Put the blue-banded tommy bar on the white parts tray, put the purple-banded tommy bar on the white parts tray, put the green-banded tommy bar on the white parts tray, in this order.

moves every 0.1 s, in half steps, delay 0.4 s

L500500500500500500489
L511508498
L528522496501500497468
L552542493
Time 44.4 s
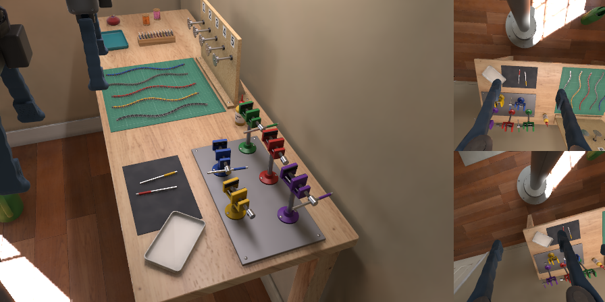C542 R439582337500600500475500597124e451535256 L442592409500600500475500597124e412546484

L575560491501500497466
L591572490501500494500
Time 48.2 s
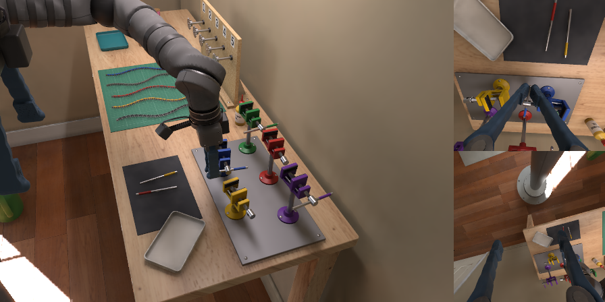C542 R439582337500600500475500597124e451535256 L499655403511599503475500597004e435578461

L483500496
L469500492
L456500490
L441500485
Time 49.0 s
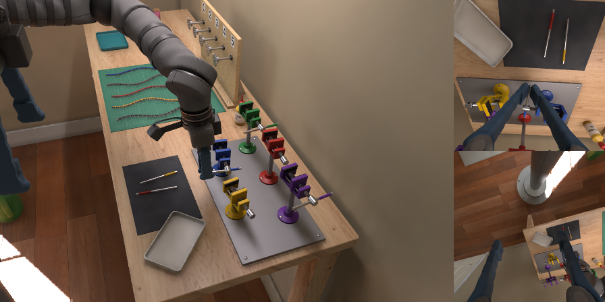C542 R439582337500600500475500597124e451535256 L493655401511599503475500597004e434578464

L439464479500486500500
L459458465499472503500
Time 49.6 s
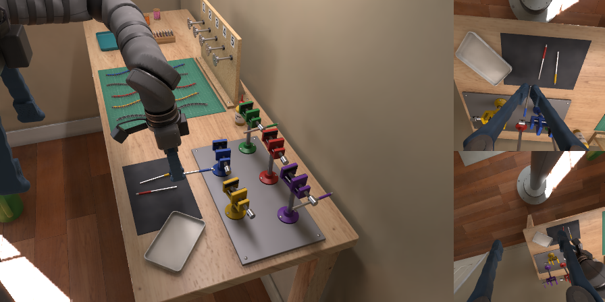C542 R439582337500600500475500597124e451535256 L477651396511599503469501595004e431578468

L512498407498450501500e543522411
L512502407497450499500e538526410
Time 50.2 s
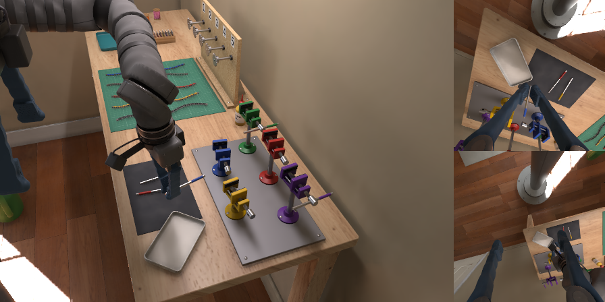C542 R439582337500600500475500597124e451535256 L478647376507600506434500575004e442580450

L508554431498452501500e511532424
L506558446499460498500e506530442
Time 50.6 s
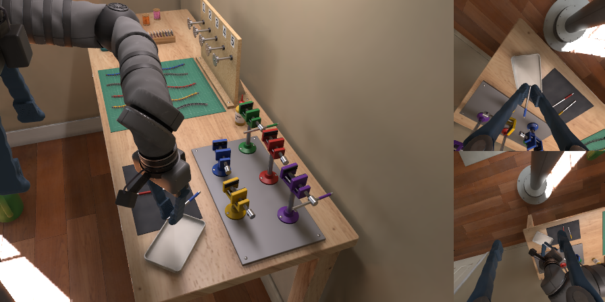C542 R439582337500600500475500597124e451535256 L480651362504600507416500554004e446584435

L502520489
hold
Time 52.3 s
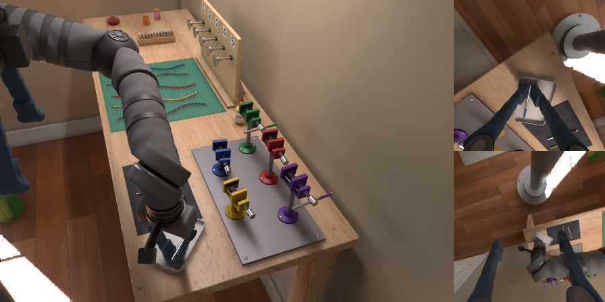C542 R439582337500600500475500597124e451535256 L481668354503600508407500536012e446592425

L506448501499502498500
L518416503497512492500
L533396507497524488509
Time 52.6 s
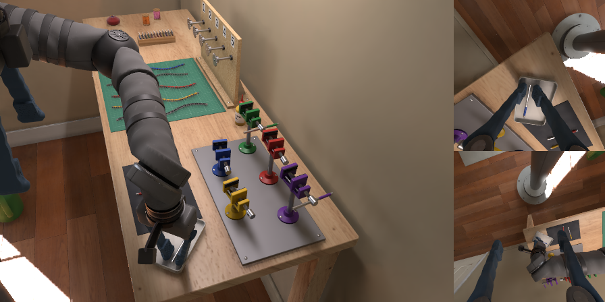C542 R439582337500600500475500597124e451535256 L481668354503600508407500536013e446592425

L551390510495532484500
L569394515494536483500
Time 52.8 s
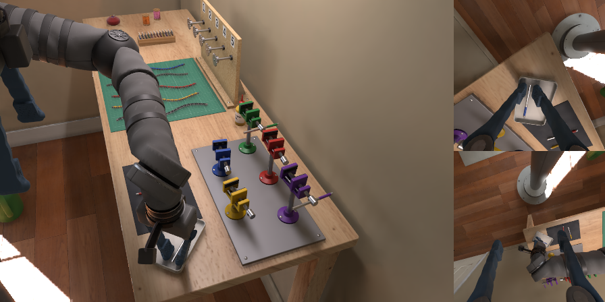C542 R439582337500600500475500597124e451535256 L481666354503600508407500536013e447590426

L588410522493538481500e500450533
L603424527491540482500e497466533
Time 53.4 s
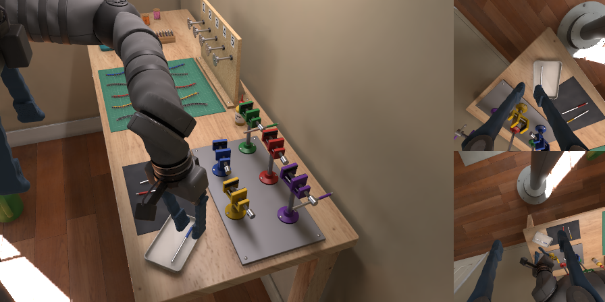C542 R439582337500600500475500597124e451535256 L494643357516599501418513556022e448575433

L629466535487538482500
L626474531485538484500
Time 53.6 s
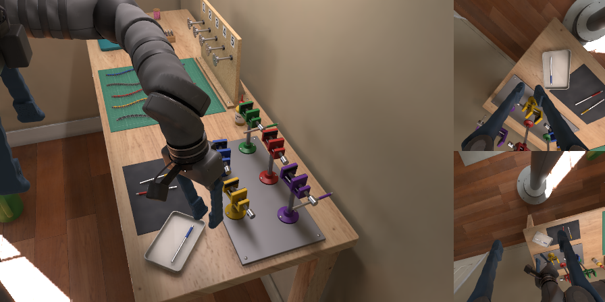C542 R439582337500600500475500597124e451535256 L503639360520598496426518565022e448574435

L618498522486534485500
L606522511487528487500
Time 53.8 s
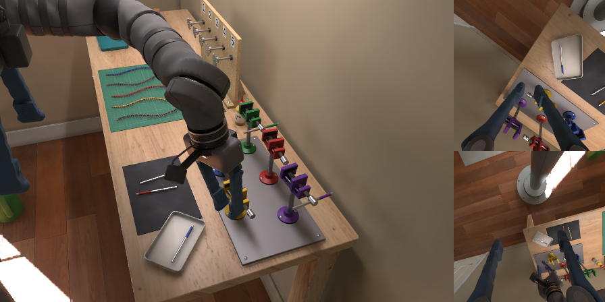C542 R439582337500600500475500597124e451535256 L513635362524597491434523571022e447573436

L581540501492518491500
L554542496
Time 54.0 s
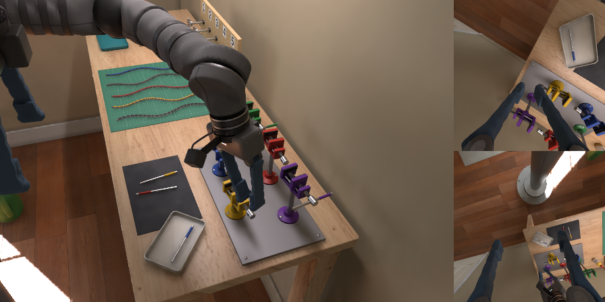C542 R439582337500600500475500597124e451535256 L523633365527595484443529577022e448573435

L527532495
hold
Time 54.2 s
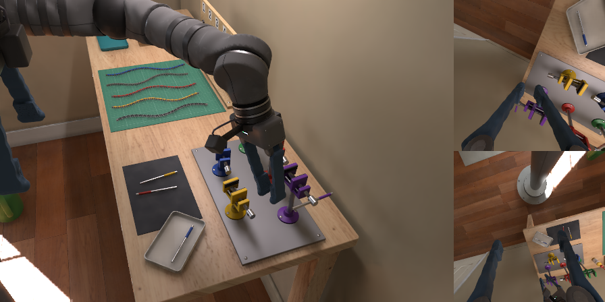C542 R439582337500600500475500597124e451535256 L533632367528593478452534581022e448574431

hold
L502502499
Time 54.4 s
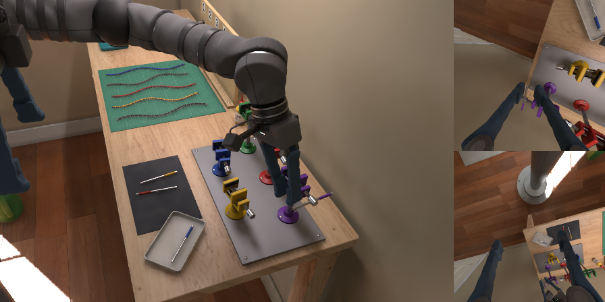C542 R439582337500600500475500597124e451535256 L539635367529592474457536582022e449576426

hold
hold
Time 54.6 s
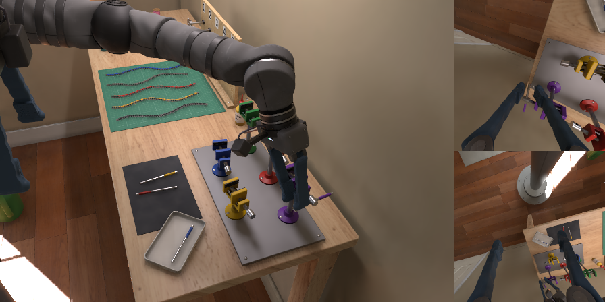C542 R439582337500600500475500597124e451535256 L541638367529592474458537583022e449577424

hold
L502506496
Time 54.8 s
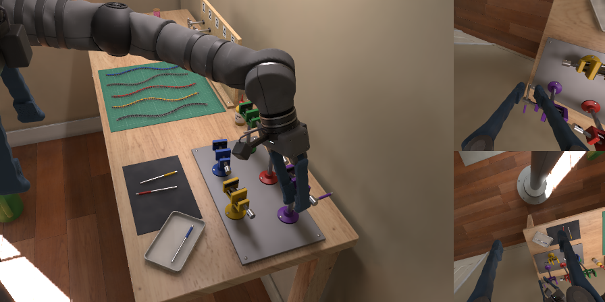C542 R439582337500600500475500597124e451535256 L542638367530592474458537583022e449577424

L506512494
L506512494
L504510495
hold
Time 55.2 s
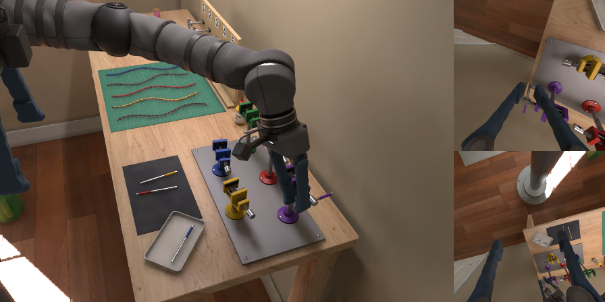C542 R439582337500600500475500597124e451535256 L542638367530592474458537583022e449577424

hold
hold
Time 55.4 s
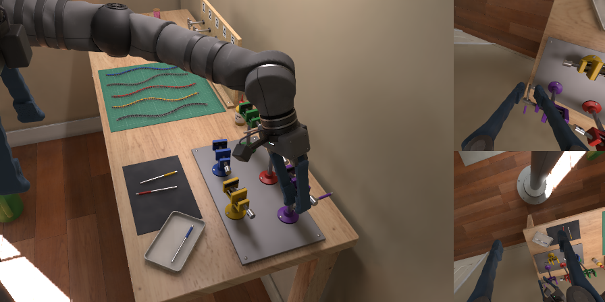C542 R439582337500600500475500597124e451535256 L542640366530592474458537583022e449578423

L500500500500500500478
hold
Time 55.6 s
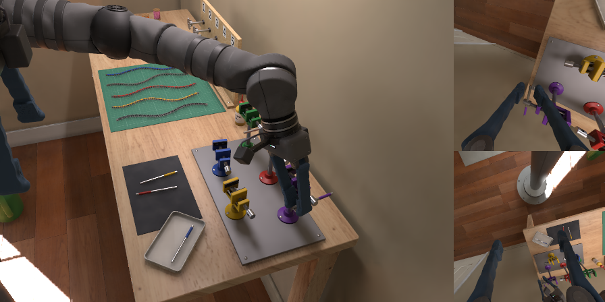C542 R439582337500600500475500597124e451535256 L543640366530592474458537583022e449578422

hold
hold
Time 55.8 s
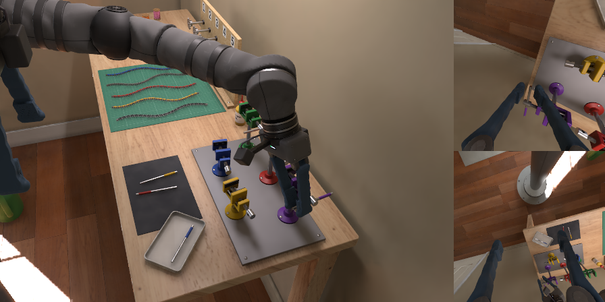C542 R439582337500600500475500597124e451535256 L543640366530592474458537583022e449578422

hold
hold
hold
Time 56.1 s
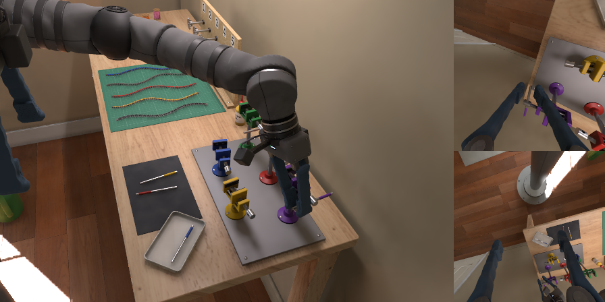C542 R439582337500600500475500597124e451535256 L543640366530592474458537583018e449578422

hold
L493500497
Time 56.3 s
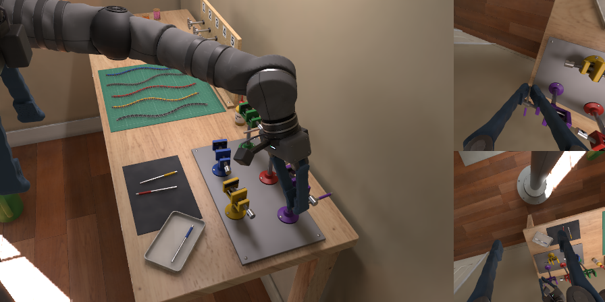C542 R439582337500600500475500597124e451535256 L543640366530592474457537582004e449578422

L486500492
L471500485e495514529
L458500479
L447500472
L437500469
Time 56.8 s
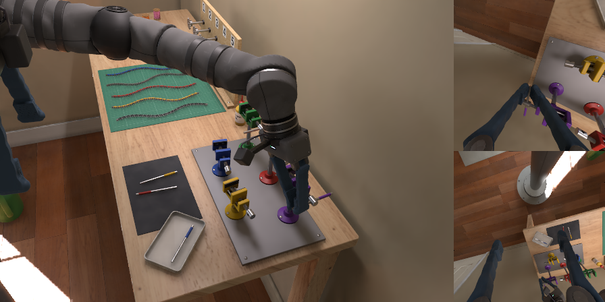C542 R439582337500600500475500597124e451535256 L542640365530592474457537582004e449578423

L431500466
L430498464
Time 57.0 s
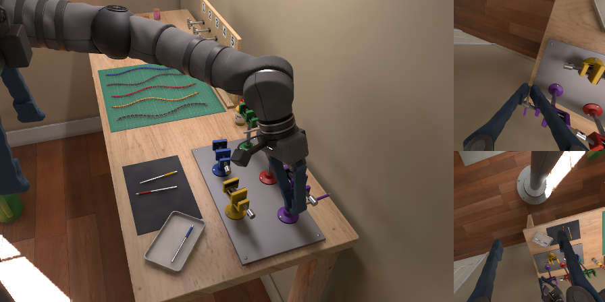C542 R439582337500600500475500597124e451535256 L539640364530592474457537582004e449580425

L432482467501498502500
L435468472503492505500
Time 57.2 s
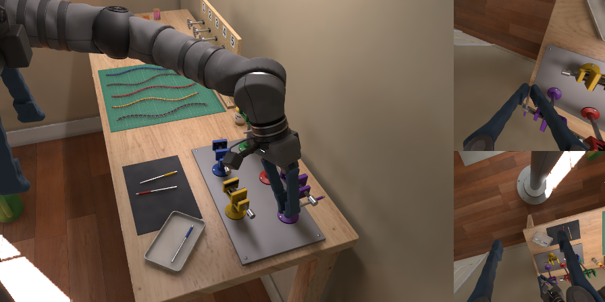C542 R439582337500600500475500597124e451535256 L536640362530592474457537582004e448580429

L425464483505482508500
L410474493509472514500
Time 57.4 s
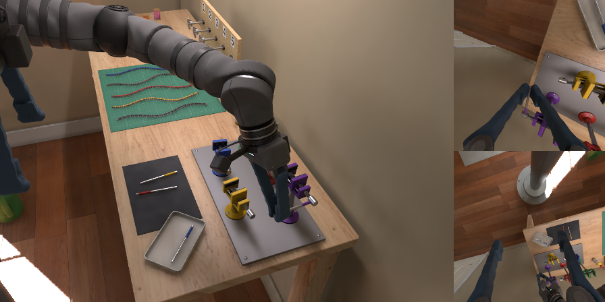C542 R439582337500600500475500597124e451535256 L530640359530592474457537582004e447581432

L396494500511464517500
L389508504513460520500e500486507
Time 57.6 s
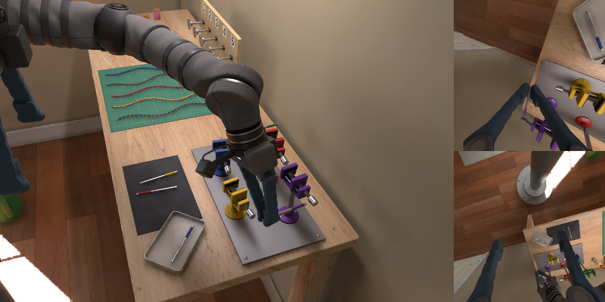C542 R439582337500600500475500597124e451535256 L525639357530592474457537582004e447580434

L386520506515460519500e501494502
L384524507515460519500e501498497
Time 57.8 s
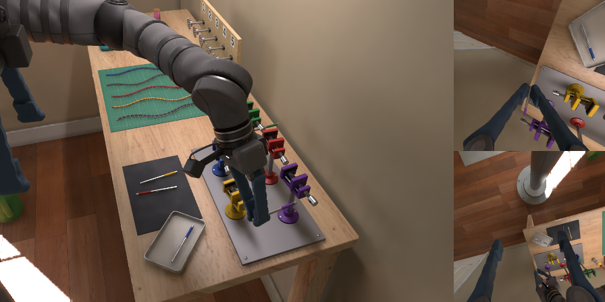C542 R439582337500600500475500597124e451535256 L519636355530593477452535580004e447577435

L385532509515460519500
L388540507515460519500
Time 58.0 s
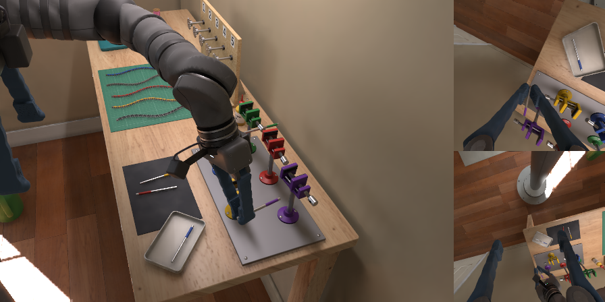C542 R439582337500600500475500597124e451535256 L511635355528595483443531576004e447576437

L397554506515460519500
L407568507515460519500
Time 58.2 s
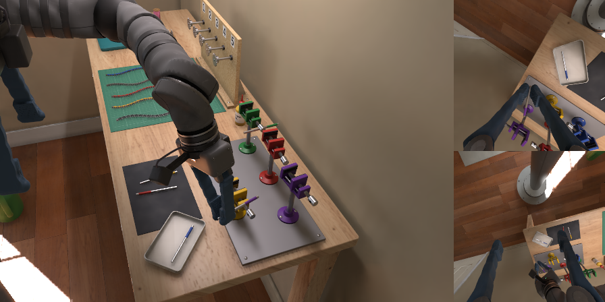C542 R439582337500600500475500597124e451535256 L499638356524597491431524568004e447575437

L423580506515460519500
L441586504512464519500
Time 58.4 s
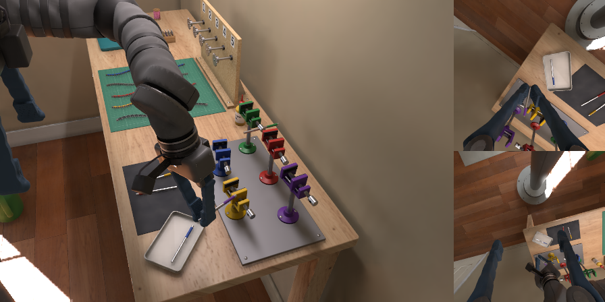C542 R439582337500600500475500597124e451535256 L490640356520598496423518561004e447576436

L459576502509472514500e496550474
L473562503505482508500e495544484
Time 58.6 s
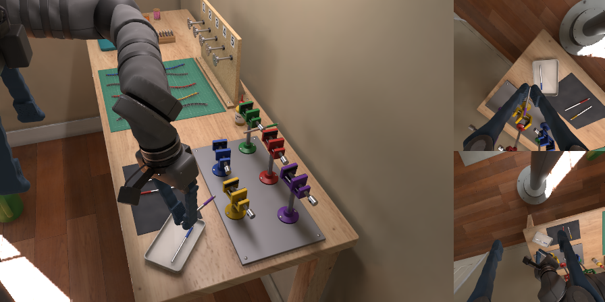C542 R439582337500600500475500597124e451535256 L484644356516599501417513555004e447577435

L487538501503490505500
L494520502
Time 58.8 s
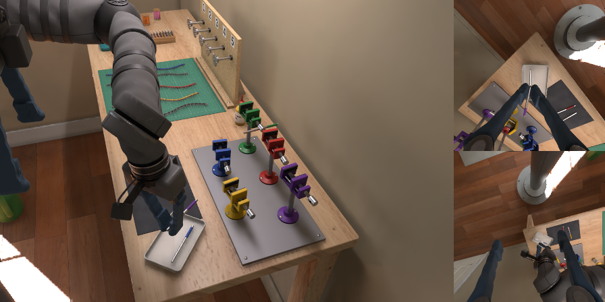C542 R439582337500600500475500597124e451535256 L477652357509599507410505543004e447581432

hold
hold
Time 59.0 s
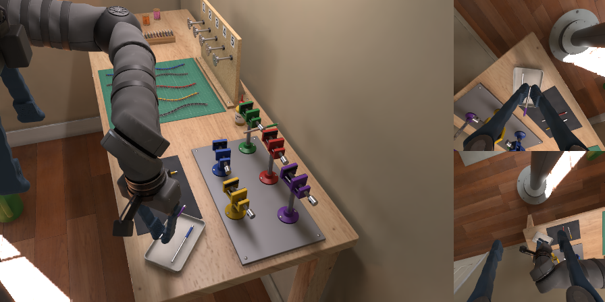C542 R439582337500600500475500597124e451535256 L474658357505599509407501538004e447585431

hold
hold
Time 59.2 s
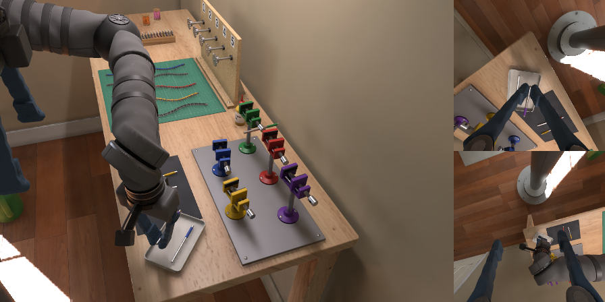C542 R439582337500600500475500597124e451535256 L474660357504599510407500536004e447586430

L500514500
L500528500
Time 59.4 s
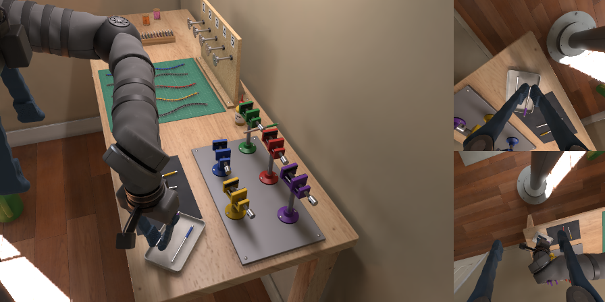C542 R439582337500600500475500597124e451535256 L473660357504599510407500536004e447587430

L500538500
L500536500
L500530500
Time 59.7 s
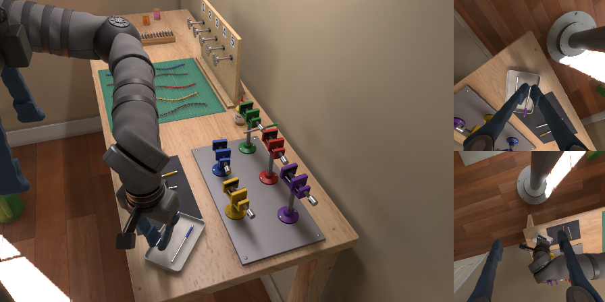C542 R439582337500600500475500597124e451535256 L473660357504599510407500536004e446587430

L500520500499500498510
L500512500499500498507
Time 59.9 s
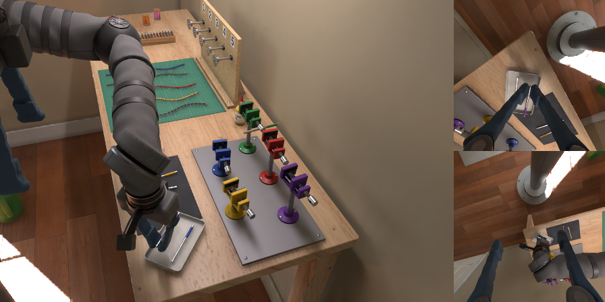C542 R439582337500600500475500597124e451535256 L474663357503599510407500536004e446588430

hold
hold
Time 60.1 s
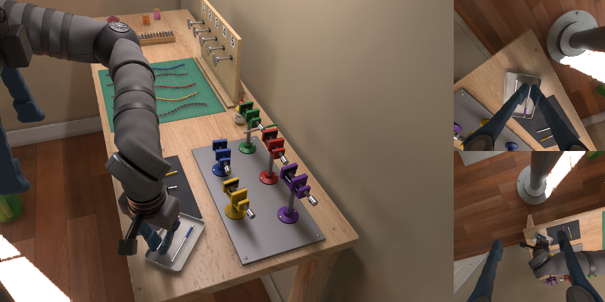C542 R439582337500600500475500597124e451535256 L473666357503599510407500536004e446590429

hold
hold
